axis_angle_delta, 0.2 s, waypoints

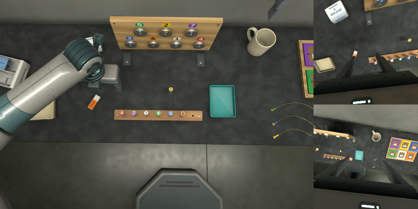R 700 -181 457, 0 0 -100, 0 -100 0, 128. L 610 322 147, 0 0 -100, -3 -100 0, 78. Camera 395 142 928, 20 1 -98, 2 -100 0

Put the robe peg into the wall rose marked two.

right position: 0.0 0.0 0.0; rotation: 0.72 -0.44 -0.54 0.1
left position: 1.2 -11.0 -2.0; rotation: -0.10 -0.08 0.99 1.7; gripper: 5.8
